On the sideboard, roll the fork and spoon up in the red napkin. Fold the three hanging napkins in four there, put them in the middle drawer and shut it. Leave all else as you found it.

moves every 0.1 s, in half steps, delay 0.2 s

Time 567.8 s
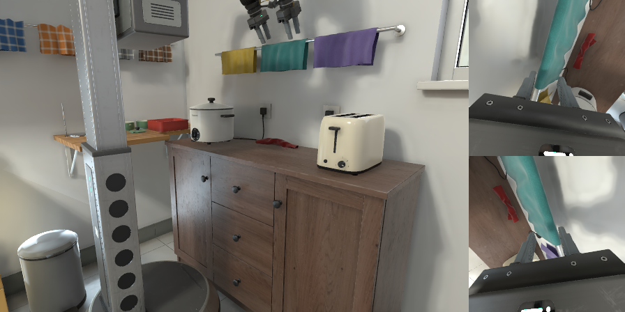C513 R569438592535586538567449554046e542379505 L541438621540586531442550436043e456372618

hold
L500498500502500501500
R498500499
hold
R502504501500500500495 L502504501500500500497
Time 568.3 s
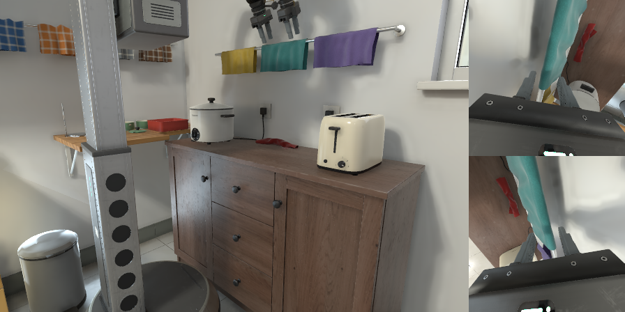C513 R570437595533589533563453562046e536376512 L542437622534588533436547439043e460370610

R504510505 L506512506
R506516509501500498490 L508518510500500500496
R508518510 L509520508
R507518507 L509516508499498497500
R506518506 L508516506
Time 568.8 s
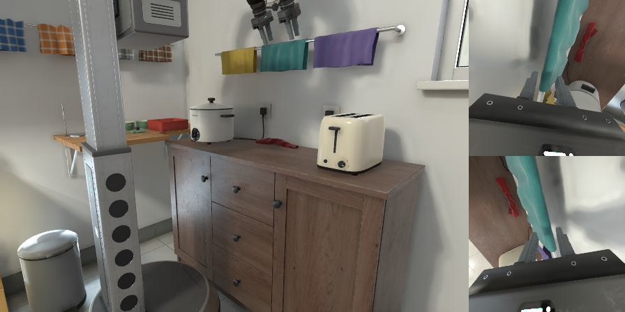C513 R570439595534588533563453562036e536377513 L543439623533588533436547439036e461372610

R506516506500500500496 L505516503500500500496
R506514506 L505514503
R504514505 L506512506
R505514503 L504514505
R505512503 L502512504
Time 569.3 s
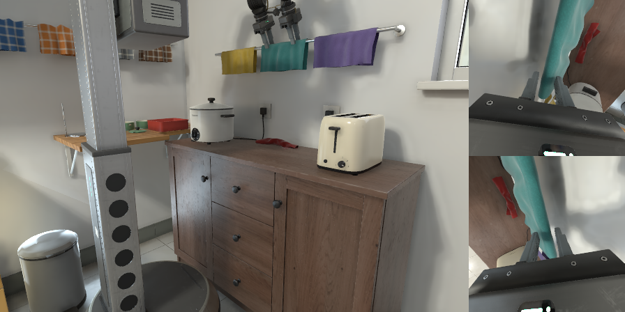C513 R572443597534588533563453562032e536381515 L545443625534588533437547438032e462375610

hold
hold
hold
hold
L500500500
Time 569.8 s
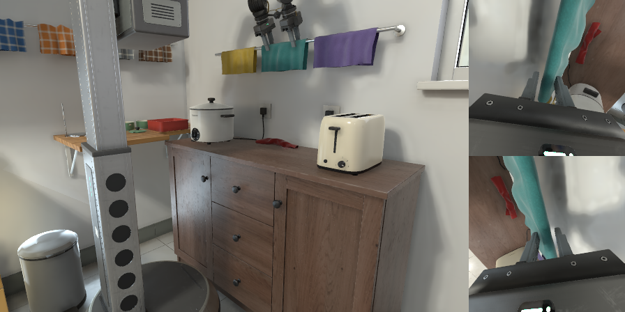C513 R573446598534588533563453562032e536382516 L546446626534588533437547438032e463377610

hold
hold
R500498500
hold
hold
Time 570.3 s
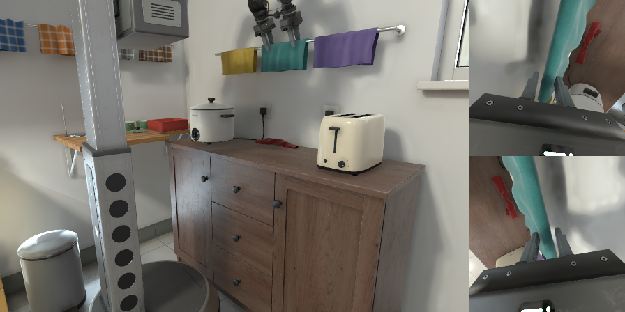C513 R573446598534588533563453561032e536382516 L546446626534588533437547438032e463377610

hold
R500500500500500500496 L500500500500500500496
hold
hold
R498500499500500500496 L498498499500500500496
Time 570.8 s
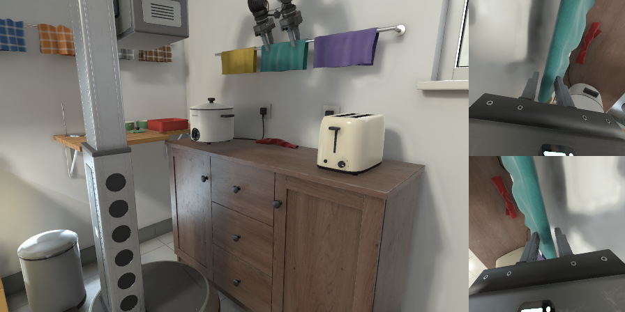C513 R573446598534588533563453561032e536382516 L546446626534588533437547438032e463377610

L498498499
R499498497500500500496 L500498500500500500496
L500500500
R500500500500500500496 L500500500500500500496
hold
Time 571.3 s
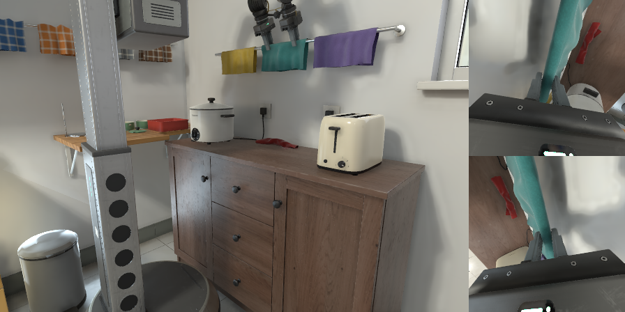C513 R573446598534588533563453561020e536382516 L546446626534588533437547438021e463377610

L500500500500500500496
hold
R500500500500500500496
hold
hold
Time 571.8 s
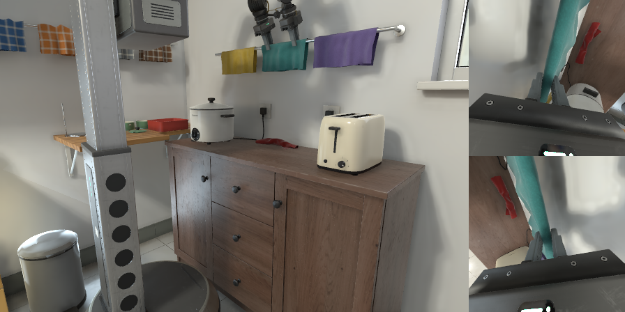C513 R573446598534588533563453562019e536382516 L546446626534588533437547438019e463377610

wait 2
R498498499 L500498500
R498496499 L498496499
R497494498 L498492499
R497492498 L497492498
R498490496 L497490498
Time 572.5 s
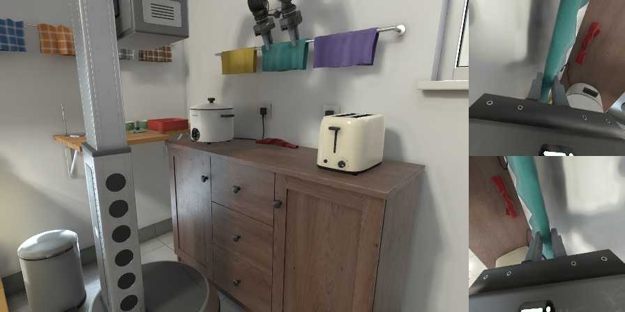C513 R573445598534588533563453562018e536382516 L546445626533588533437547438019e463376610

R498492496 L497490498501500498496
R497492498 L497490498
R497492498 L498490496
R495490497 L498490496
hold
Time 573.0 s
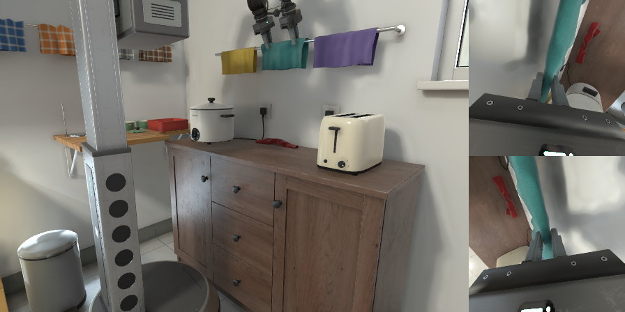C513 R573444597534588533563453562018e536381515 L545444625534588533437547438018e462375611

R497494498500500500506 L498492499
R498496499500500500506 L498492499
R498498499500500500506 L498494499
R500500500500500500506 L500498500500500500496
R500498500
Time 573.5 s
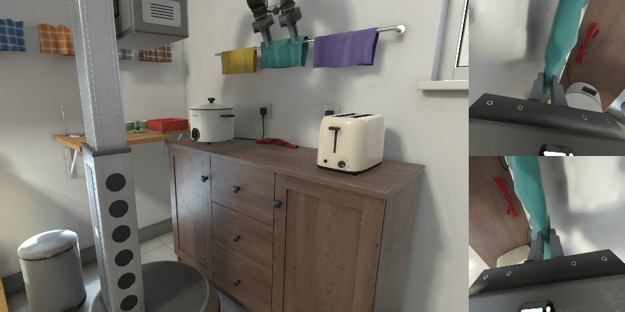C513 R572442596534588533563453561012e536380514 L544442625534588533437547438014e461374611

R498498499500500500506 L500498500
R498498499 L500498500500500500497
R500496500
R500496500 L498498499
R498496499 L497496498
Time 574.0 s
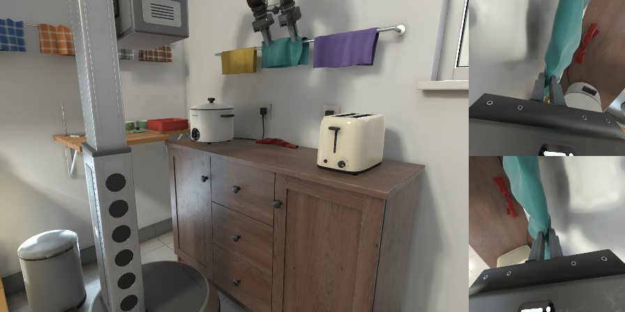C513 R571442596534588533563452561011e536379514 L545441624534588533437547438011e461374611

R495494497 L497494498500500500497
R496492495 L497494498
R498494496 L497494498
hold
L500500500
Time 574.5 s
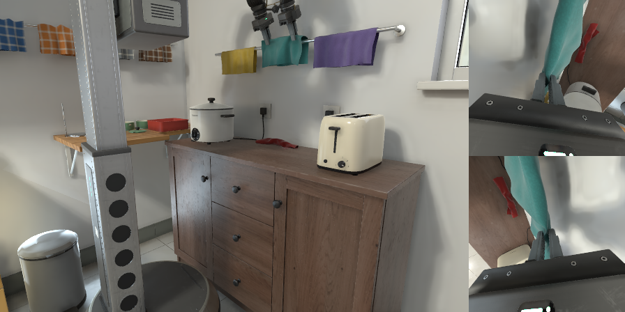C513 R571440596534588533563452561011e536378513 L544440624534588533437547438009e461373611

hold
hold
hold
hold
hold
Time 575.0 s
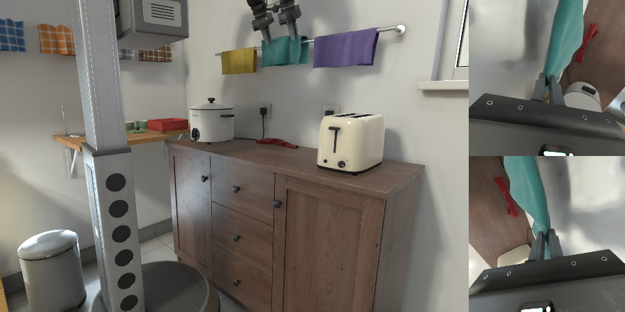C513 R571440596534588533563453561011e536378513 L544440624534588533437547438009e461373611

hold
hold
hold
hold
hold
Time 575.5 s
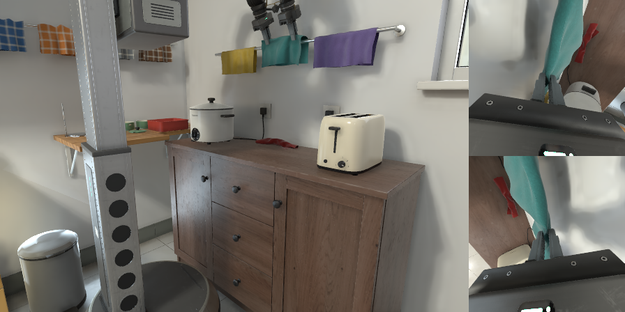C513 R571440596534588533563453561011e536378513 L544440624534588533437547438009e461373611

hold
hold
hold
hold
R498482499502500497500 L498482499504500498500
R497466498504500493500 L497466498506500494500
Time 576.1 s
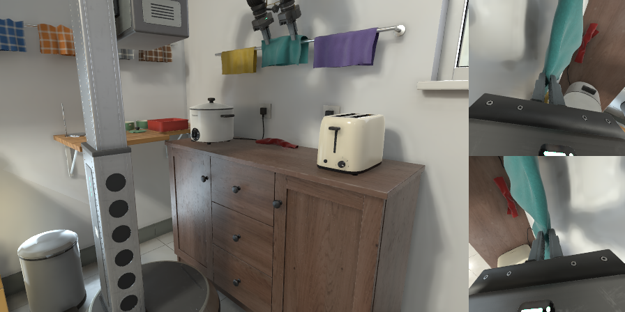C513 R571440596534588533563453561011e536378513 L544440624534588533437547438009e461373611

R494458494506500494500 L494458494507500493500
R491460492506500494500 L492460490506500494500
R491462492507500493500 L492462490506500494500e482464491
R491466492507500493500 L491466492507500493500e479460491
R489468491506500494500 L489468491507500493500e479466496
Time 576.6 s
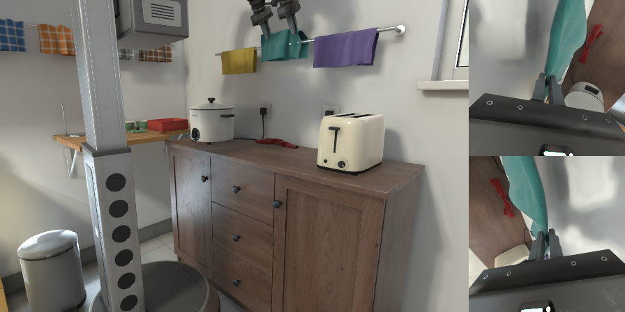C513 R570432595538585537561447559010e537374509 L543432623538585537439553441009e458368610

R486470488506500494500 L487470487506500492500e481472500
R484470485508500491500 L484470485507500493500
R479468481509500489500 L480468480508500491500
R474470473511500491500e506476461 L474470473509500489500
R469474470511500491500 L469472470512500489500e475464491
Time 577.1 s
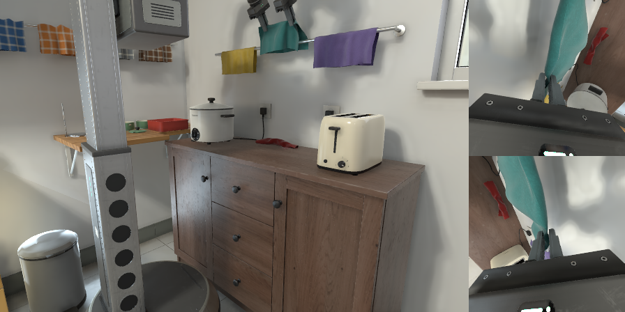C513 R567424592544579542557439556010e539369502 L540424620543580542443560444009e453359609

R468478469509500489500e501474462 L468478469512500489500e476458479
R468486469509500489506e496470466 L468486469509500489497e480466480
R471500471507500493500e498478474 L471500471506500494500e489482488
R474508473e499486483 L473508475504500498500e497488491
R475520476501500498500e496486488 L475520476501500498497e497486483
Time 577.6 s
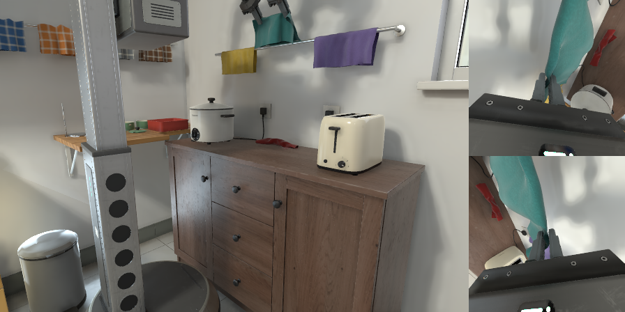C513 R559418584551570550550429549010e540362493 L532418612551570550450571451009e447350606

R475530476e492484490 L474528473501500498500e499484476
R473536475e496494495 L473536475e507492478
R474536473501500498500 L476538475501500498506
R480542480 L480542480
R487546487 L486544486
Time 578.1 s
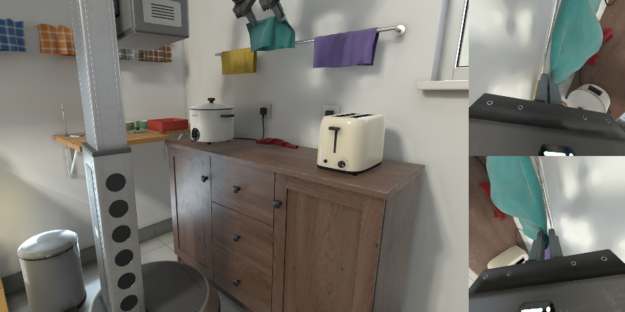C513 R552423578553568551549426547010e539359489 L525423605553568551452574453002e446347602

R493550493499500502500 L493550493
R495552497498500503500 L495554497498500503500
R495560497495500504500 L495560497497500505500
R493564496495500504500e510534521 L494564494497500505500
R493570496e511536519 L494570494497500505500
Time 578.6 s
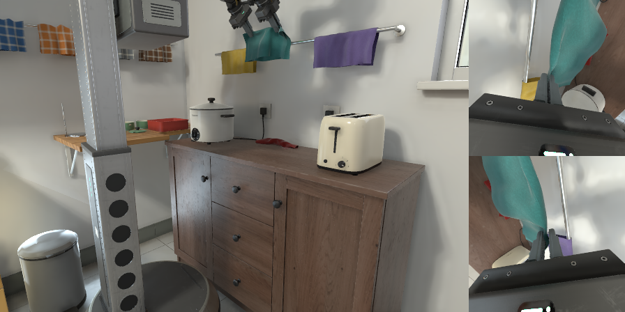C513 R548436574553568551549427547010e542365491 L522436602553568551451573452002e452352601

R495574497498500503500e513542520 L495574497495500504500
R498576496497500505500e514548519 L497576498495500504500
R499576497495500504500e515550517 L498576499495500504500
R499578497495500504500e513552516 L499576497
R498576499497500505500e516562513 L498574499498500503500
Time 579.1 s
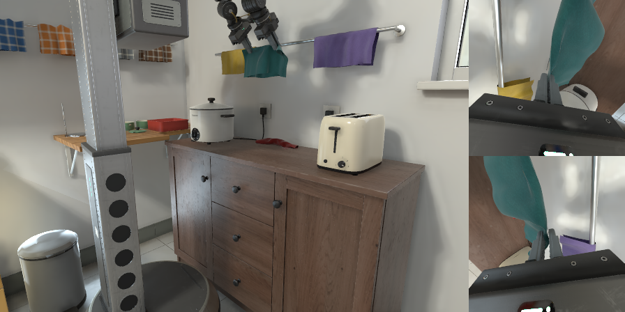C513 R547455573550571549551430550010e545375497 L520455601550572549449569450002e460364603

R498572499497500505500e516564508 L498570499495500504500
R502568501494500506500 L500568500494500506500
R502568501494500506500 L502570501494500506500
R502570504494500506500 L502570504494500506500
R504570505494498506500 L504570505494500506500
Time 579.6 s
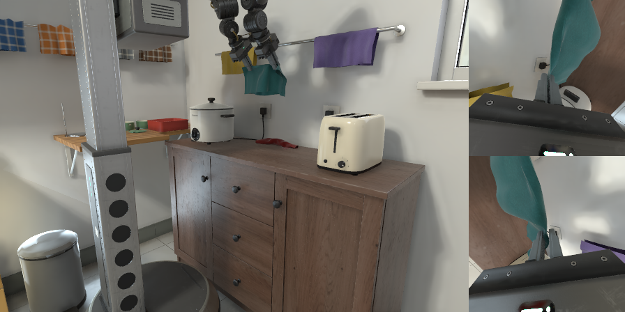C513 R547475573547576545554435553010e548391500 L520475601547576546446565447002e467378605

R506570506496498507500 L506570506494500506500e506572528
R507568507497500505500 L507570507494502506500e501576532
R509570508494500506500 L507572507494500506500e499568523
R508570510494500506500 L509572508494500506500e499564516
R511568509497500505500 L509568511494500506500e492572523
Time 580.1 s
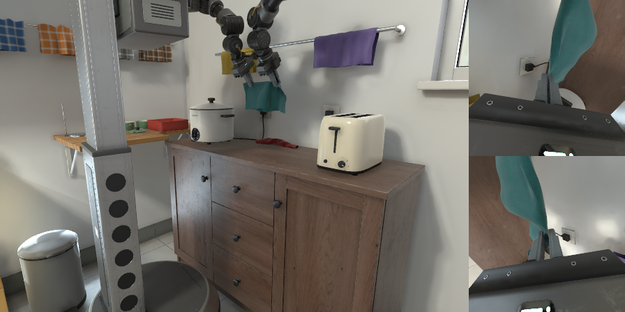C513 R549494574543580541557440556010e550405502 L522494602542581541443559444002e469395611

R511570509496500507500 L509570511494500506500
R511570512496500507500e491542513 L512570510495500504500
R513570513494500506500 L514570512495502504500e495560504
R512564510495500504500 L511564512495502504500e493558503
R507540507498500503500 L506540509496500502500
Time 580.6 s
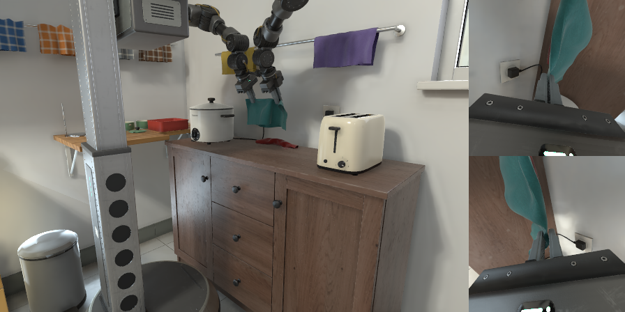C513 R552513577538585537561447559010e548418505 L525513605538585537440553440002e468414614

L501512503
L498500499
hold
hold
hold
